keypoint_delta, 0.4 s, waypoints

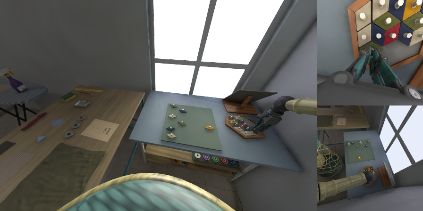R 701 619 451, 0 100 0, 26 0 97, 9. Camera 670, 0 67 75, 100 0 0

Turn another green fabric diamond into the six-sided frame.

R496506500503500508498500491
